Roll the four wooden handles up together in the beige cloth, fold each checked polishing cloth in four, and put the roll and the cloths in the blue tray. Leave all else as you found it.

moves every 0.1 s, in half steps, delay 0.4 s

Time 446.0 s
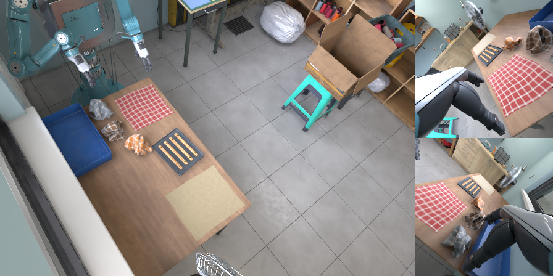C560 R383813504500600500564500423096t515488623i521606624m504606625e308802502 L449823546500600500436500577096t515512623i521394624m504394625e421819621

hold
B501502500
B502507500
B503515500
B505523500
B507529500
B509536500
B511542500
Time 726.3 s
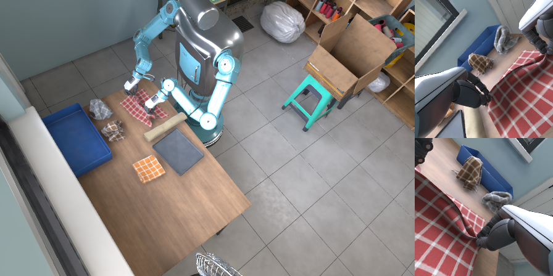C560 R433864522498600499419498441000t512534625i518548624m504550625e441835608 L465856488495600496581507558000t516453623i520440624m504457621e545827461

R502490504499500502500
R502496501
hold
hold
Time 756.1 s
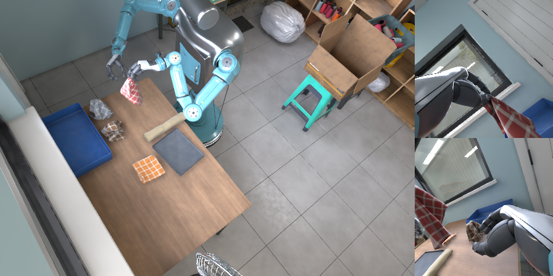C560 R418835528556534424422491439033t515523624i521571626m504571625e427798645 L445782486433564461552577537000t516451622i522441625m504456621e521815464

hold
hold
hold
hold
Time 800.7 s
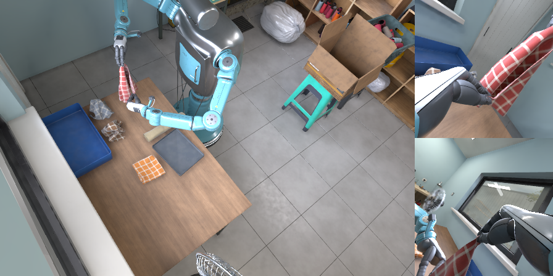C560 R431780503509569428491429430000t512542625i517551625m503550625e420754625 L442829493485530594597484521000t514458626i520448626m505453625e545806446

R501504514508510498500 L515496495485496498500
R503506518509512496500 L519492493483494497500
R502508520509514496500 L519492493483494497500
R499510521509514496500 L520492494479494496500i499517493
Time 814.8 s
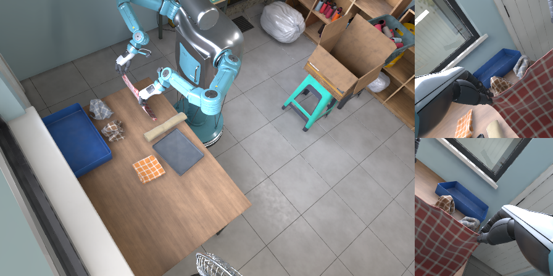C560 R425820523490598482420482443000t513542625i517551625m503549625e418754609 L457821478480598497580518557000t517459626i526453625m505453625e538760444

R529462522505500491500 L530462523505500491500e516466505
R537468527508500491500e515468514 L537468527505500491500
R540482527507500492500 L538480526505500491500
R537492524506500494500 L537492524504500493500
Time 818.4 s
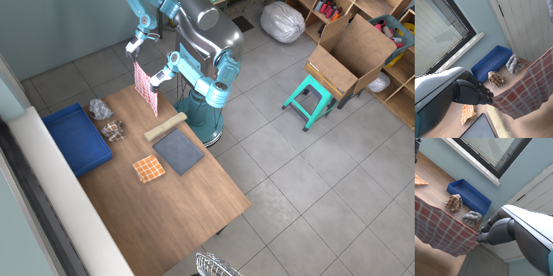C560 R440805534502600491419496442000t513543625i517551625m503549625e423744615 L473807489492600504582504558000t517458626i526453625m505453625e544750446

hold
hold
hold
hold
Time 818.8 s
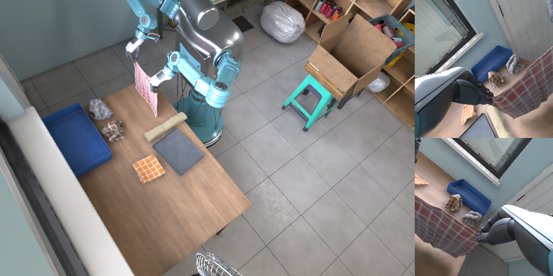C560 R440805534502600491419496442000t513543625i517551625m503549625e423744615 L473807489492600504582504558000t517458626i526453625m505453625e544750446

hold
hold
hold
hold
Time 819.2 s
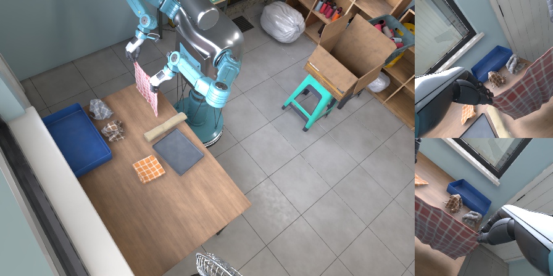C560 R440805534502600491419496442000t513543625i517551625m503549625e423744615 L473807489492600504582504558000t517458626i526453625m505453625e544750446

hold
hold
hold
hold
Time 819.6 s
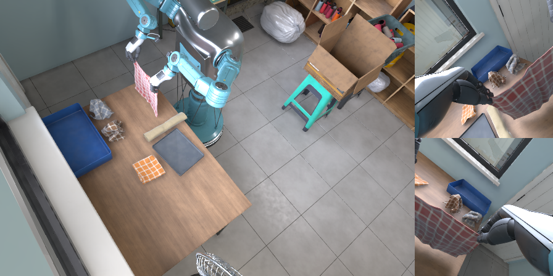C560 R440805534502600491419496442000t513543625i517551625m503549625e423744615 L473807489492600504582504558000t517458626i526453625m505453625e544750446

hold
hold
hold
R490500494 L490500494503500499500
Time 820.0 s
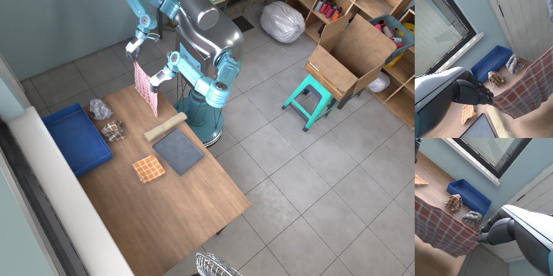C560 R440805534502600491419496442000t513543625i517551625m503549625e423744615 L473807489492600504582504558000t517458626i526453625m505453625e544750446

R481500486501500498500 L481500486
R475502483 L475500483
R475502483 L475502483
R475504483 L474502482
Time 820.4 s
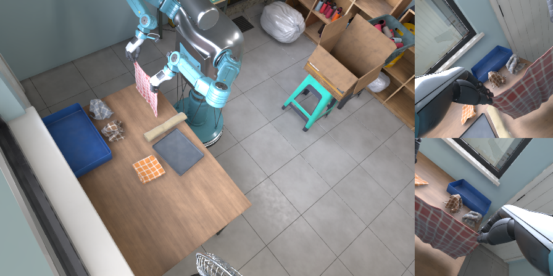C560 R440805534502600491419496442000t513543625i517551625m503549625e423744615 L472807489492600504582504558000t517458626i526453625m505453625e544750446

R475504480 L473502479501500498500e495500501
R471504478501500498500 L471502478
R467504478 L469502479
R463506475e498504487 L466504475502500501500
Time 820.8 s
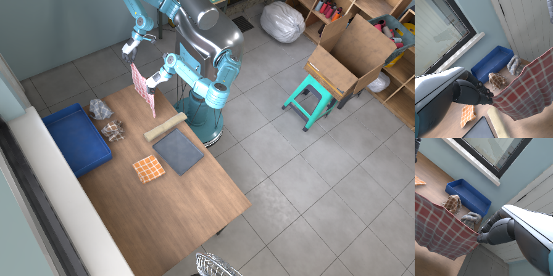C560 R434806530503600491419497442000t513543625i517551625m503549625e422746614 L466807485493600505582503558000t517458626i526453625m505453625e543752446

R461508472e499500486 L463506473503500499500
R458508470501500498500e496508484 L458508470
R454512468e494514480 L454512468
R458516472e496514476 L458516470500500500500
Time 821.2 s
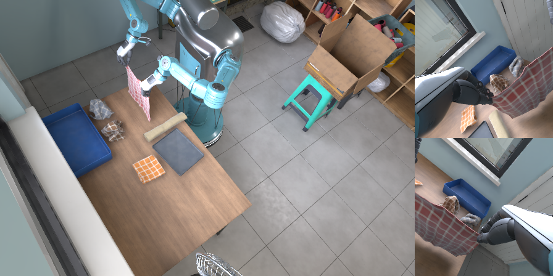C560 R429807526504600492419499442000t513543625i517551625m503549625e421747612 L461808481494600506582501558000t517458626i526453625m505453625e541753446

R469522479500500500500 L470522477
R489530491 L491530492
R510538506 L508538507500500500500
R525540517 L523542516
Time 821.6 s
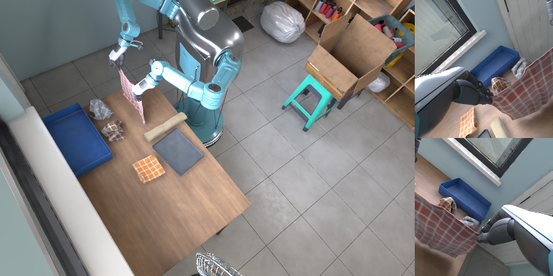C560 R419809519505600493419500442000t513543625i517551625m503549625e420749607 L451810474495600507582500558000t517458626i526453625m505453625e536755447

R529540522 L530540520e509510494
R530538523501500498500 L531538521
R531538521 L530536523501500498500
R530538520502500497500 L529538522
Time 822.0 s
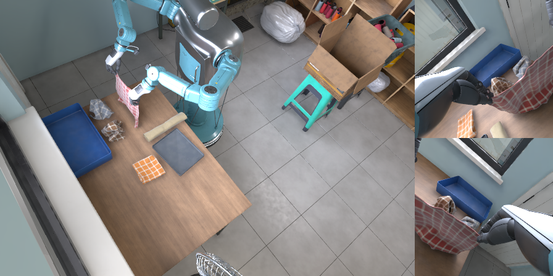C560 R418816518505600493419500442000t513543625i517551625m503549625e419753607 L450817474495600508582500558000t517458626i526453625m505453625e536759446

R528536519e498510496 L528536519502500497500
R525536520504500498500 L526534518502500497500
R525532517504500498500 L525534517502500497500
R521532515502500497500 L521534515502498497500
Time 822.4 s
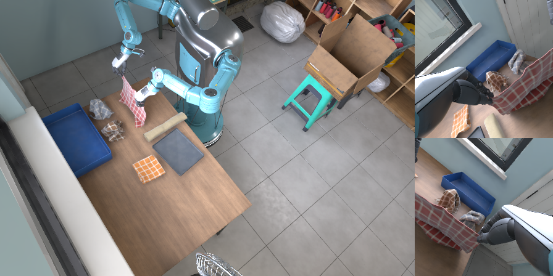C560 R425824523506600493419501442000t513543625i517551625m503549625e417756607 L457825478495600508582499558000t517458626i526453625m505453625e537762445

R519530514502500497500 L519530514502500497500
R518528513503500495500 L519526514502500497500
R518526513 L518526513502500497500
R516524512502500497500 L516526512503500495500
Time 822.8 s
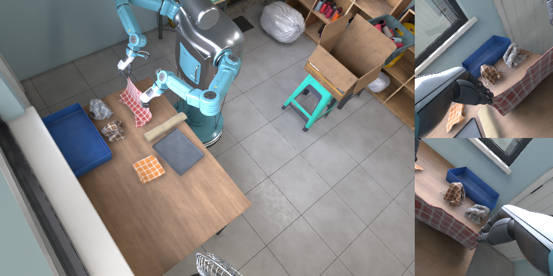C560 R430832527508600495419503442000t513543625i517551625m503549625e417759607 L462832482498600509582497558000t517458626i526453625m505453625e537766444

R516524512502500497500 L514524511
R515522509502500497500e500506493 L515522509502500497500e498506499
R515520509 L514520508e498504499
R509512505501500498500 L509512505503500499500
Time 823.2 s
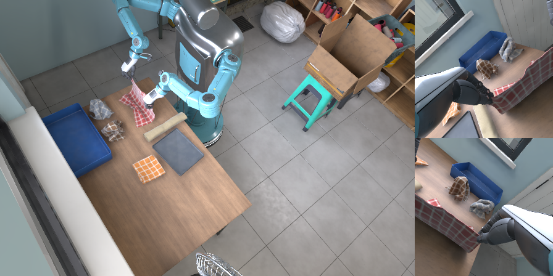C560 R434838530510599497419506442000t513543625i517552625m503549625e416763606 L467838485500599511581494558000t517458626i526453625m505453625e536769444

hold
hold
R500500500
hold
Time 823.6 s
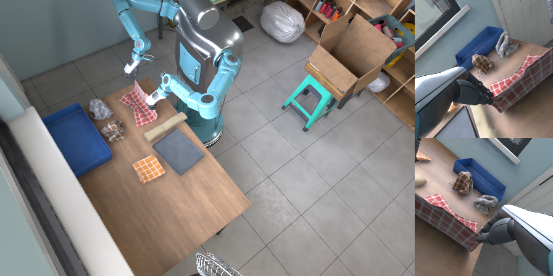C560 R438842532512599498419509442000t513543625i517552625m503549625e416764605 L470843487502599512581491558000t517458626i526453625m505453625e536771444

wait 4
R502490501 L501490503
R504480505 L504480505498500499500
R506476506503500499500 L507476504499500497500
R508476507 L509476505
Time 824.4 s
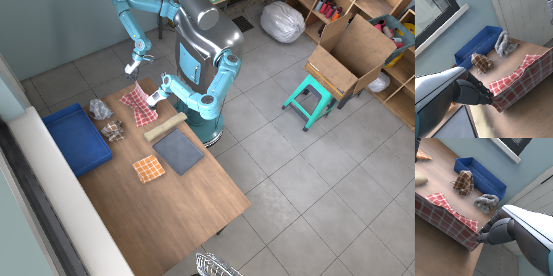C560 R438842532513599498419509442000t513543625i517552625m503549625e416764605 L470843487502599513581491558000t517458626i526453625m505453625e537771443

R510474506 L510474506
R513472510501500498500 L511472509501500498500
R516470512 L516472512
R519470514504500498500 L521470515502500497500
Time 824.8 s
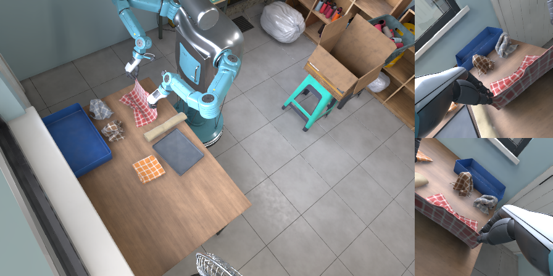C560 R439838533513599499419510442000t513543625i517552625m503549625e416761607 L471838488503599513581490558000t517458626i526453625m505453625e537768444

R523476516505500496500e506476506 L523474516503500495500
R523484516504500493500 L521484515503500495500
R516506512504500493500 L516506512503500495500
R510528506503500495500 L509528508504500493500e492506502
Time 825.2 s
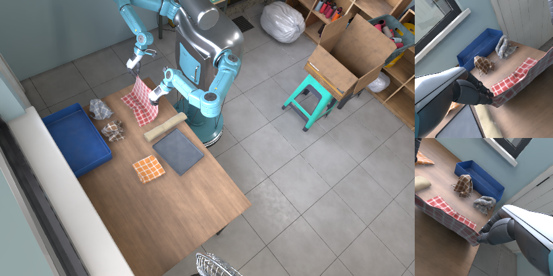C560 R442832536514599499419511443000t513543625i517552625m503549625e417758609 L474833490504599513581489558000t517458626i526453625m505453625e539765443

R505538503505500496500 L505538503e489516503
R503536502 L503536502502500497500e494520499
R503532502501500498500 L503534502502500497500e494520499
R502530501501500498500 L502530501
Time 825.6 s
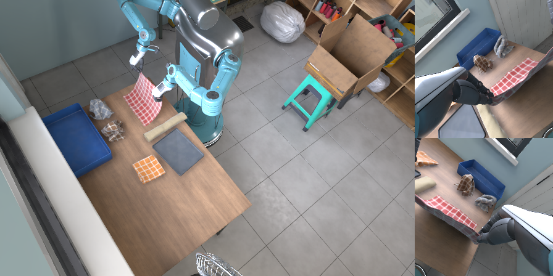C560 R446831539518598502419516443000t513543625i517552625m503549625e417757609 L478832493507598516581485557000t517458626i526453625m505453625e539764444

R500526500 L500526500501500498500
R500520500501500498500 L500520500
R502512501 L502512501
hold
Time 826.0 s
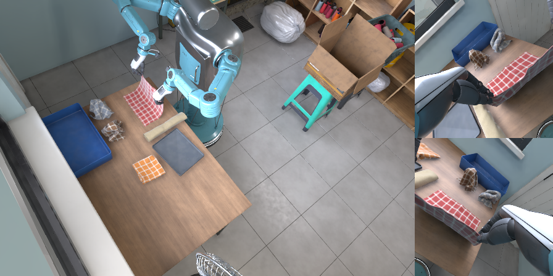C560 R447839539520598504420518443000t513543625i517552625m503549625e416762606 L479840494510598517580482557000t517458626i526453625m505453625e537768444

hold
L500500500
hold
hold
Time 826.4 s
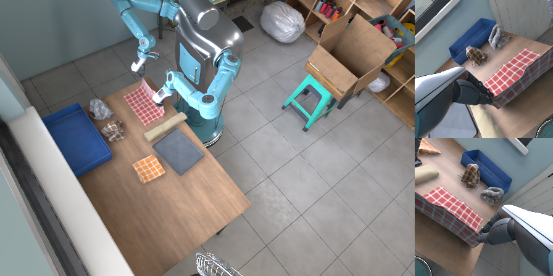C560 R447842539520598504420519443000t513543625i517552625m503549625e416764606 L479843494511598518580481557000t517458626i526453625m505453625e537770443

hold
R493506496501498498500 L495504497501500498500
R485512491502498497500 L489508491502498497500
R481514489503498495500 L486512489505498496500
R482514487503498495500e500500496 L484514488505498496500
R481516486503498495500 L484514488503498495500
R479518485503500495500 L482516487504498493500
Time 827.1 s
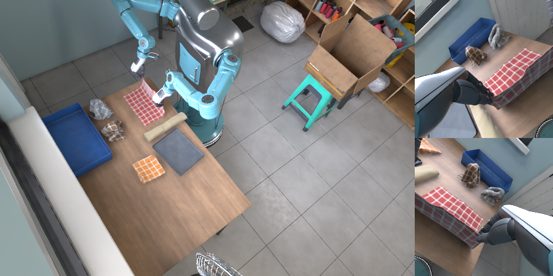C560 R445844538522597506421521443000t513543625i517552625m503549625e416764606 L478844493512597519579479557000t517458626i526453625m505453625e536770444

R477520484504500493500 L479518485506498494500
R475522483504498493500 L477520484506498494500
R475524480505498491500 L475524483506500494500
R474526482505500491500 L474526482505500491500
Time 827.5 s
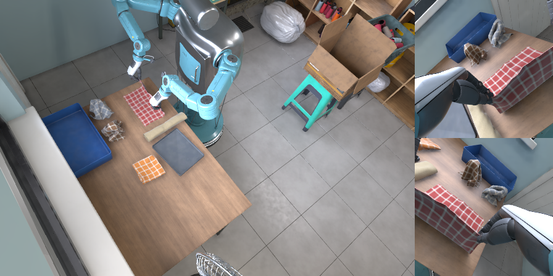C560 R441847535525596508422525443000t513543625i517552625m503549625e416765605 L475847491516596522578474557000t517458626i526453625m505453625e535772444

R474528482505500491500 L473528479506500490500e480508509
R472528481505500491500 L473528479507500492500
R472530481507500492500 L475530480507500492500
R475530480507500492500 L475530483507500492500
